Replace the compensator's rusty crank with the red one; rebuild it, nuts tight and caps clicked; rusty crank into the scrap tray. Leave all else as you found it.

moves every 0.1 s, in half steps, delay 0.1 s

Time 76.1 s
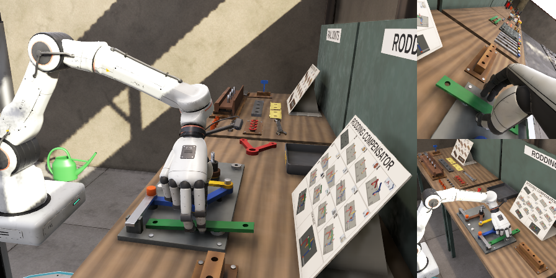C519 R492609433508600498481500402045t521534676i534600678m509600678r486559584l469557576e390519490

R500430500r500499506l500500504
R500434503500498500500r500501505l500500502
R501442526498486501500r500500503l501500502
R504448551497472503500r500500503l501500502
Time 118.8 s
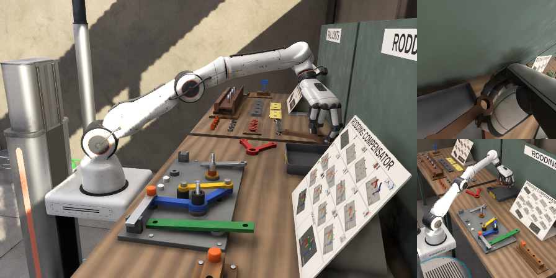C519 R599588537500600499542499409047t520532676i534600678m509601677r485561580l469560572e482551547

B514511500
hold
hold
hold
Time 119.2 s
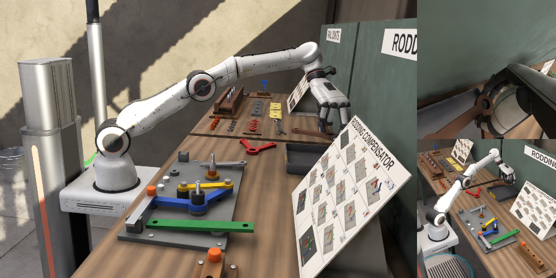C519 R607588541500600499541499409047t521532677i534600678m509601677r485561580l469560572e489551551

hold
hold
hold
hold
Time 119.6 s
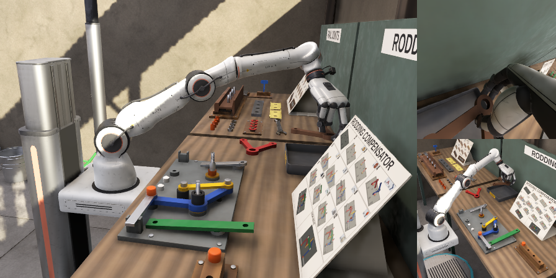C519 R606588541500600500542500409047t521532677i534600678m509601677r485561580l469560572e489551551

R499508498
R503526500
R502550499
R497560497
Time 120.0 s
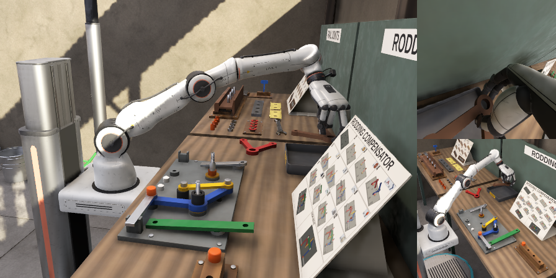C519 R607592541500600500542500409047t521532677i534600678m509601677r485561580l469560572e490552551

R495554497504500499500
R496536498
R496512498
hold
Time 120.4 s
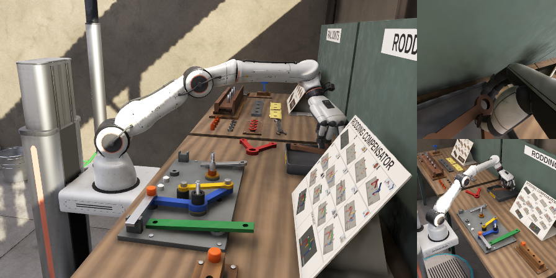C519 R608605541500600500542500409047t521532677i534600678m509601677r485561580l469560572e487547551

hold
hold
hold
R495492497
hold
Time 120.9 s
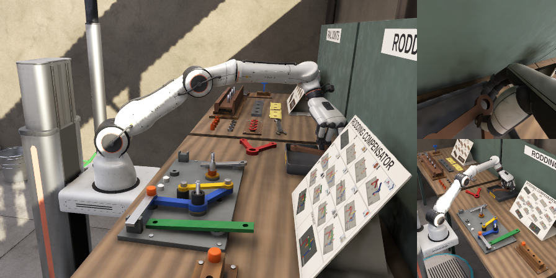C519 R608605541501600500542500409047t521532677i534600678m509601677r485561580l469560572e487547551

R495490497
hold
hold
hold
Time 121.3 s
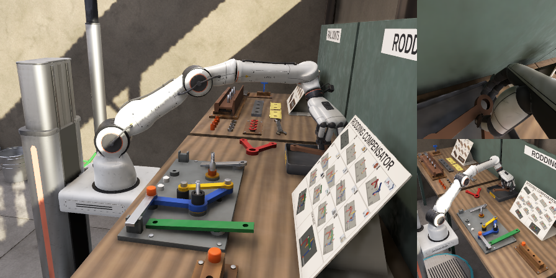C519 R608605541501600500542500409047t521532677i534600678m509601677r485561580l469560572e487547551

R496504498
R497518497t503545485r500501499
R497536497
R496542498
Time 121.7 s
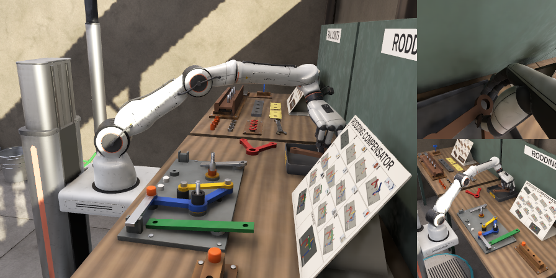C519 R608609541501600500542500409047t520532677i534600678m509601677r486561579l469560572e487547551

R496534498
R496518498t506545485
R496504498
hold
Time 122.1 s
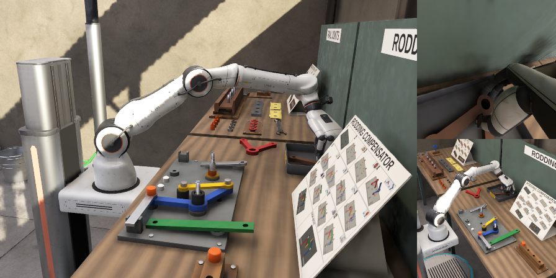C519 R608617541501600500542500409047t520532676i534600678m509601677r486561579l469560572e487547551

hold
R497500500500500500500t504534490i498482496m500485495
R497498500t501512498i499494499m500495499
Rt500499500i500501500m500501500
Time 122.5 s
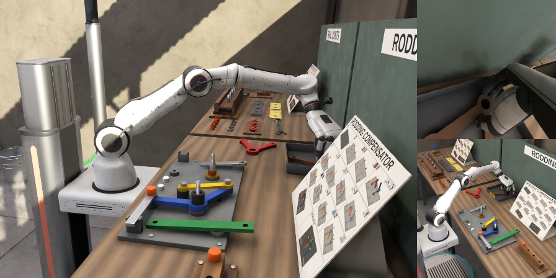C519 R608617541501600500542500409048t521532676i534600678m509601678r486561579l469560572e487547551

Rt500499500i500501500m500501500
Rt500499500i500502500m500502500
R496494498t500498500i500502500m500502500
R497482497t500494500i500506500m500505500r500499502l500499502
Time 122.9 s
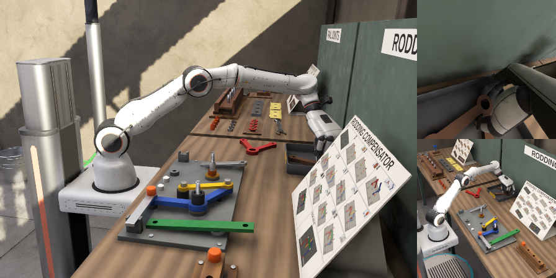C519 R608617541501600500542500409053t520529677i534602678m509604678r486561579l469560572e487547551

R497464497t500493500i500507500m500507500l501496504
R497444497t501495500i500504500m500505500r500497508l500498506
R497428500t501499500m500501500r500498505l501498508
R490416503498502501500t501502500m500498500r500496506l501499506
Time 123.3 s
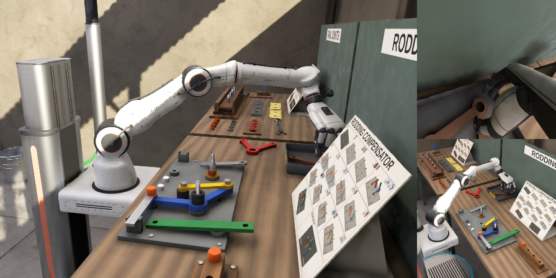C519 R608605541501600501542500409066t521522677i534609678m509610678r486558586l469557578e487547551

R479412510498506501500r500497505l501499505
R455422528500516500500l501499503
R433442544500524500500r500500503l501500502
R415468557498528501500r500501502l501500502
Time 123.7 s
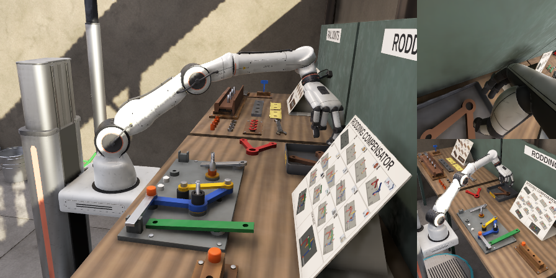C519 R601590545501600500534500406063t521524677i534609678m509608678r486555591l469555583e485545552

R406490559498532504500r500501502
R403502562498534504500r500501502
R403502562498532504500
R401500560498532504500
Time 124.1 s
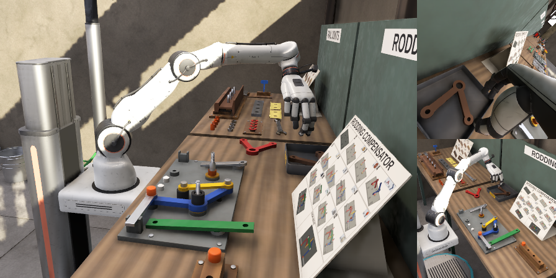C519 R579588560502600499508499400063t521524677i534609678m509608678r486557593l470556585e473533559

R403500559500534503500
R404502560500534503500
R404504560498532504500
R406516559498532504500
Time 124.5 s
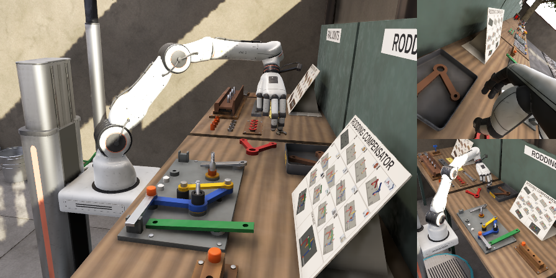C519 R561588571502600499486499401063t521524677i534609678m509608678r486557593l470556585e467528562

R415532554498528504500
R436560539500520506500
R463580518501512504500
R482584507
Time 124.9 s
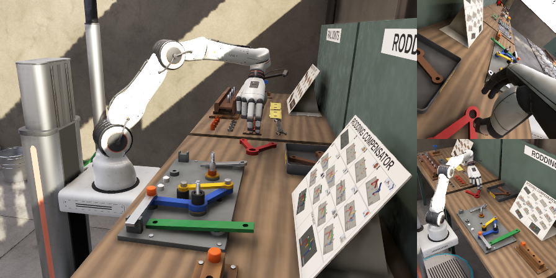C519 R545600582501600497468498405063t521524677i534609678m509608678r486557593l470556585e462526566

R493568501501502502500
R496548498
R496530498
R497514497
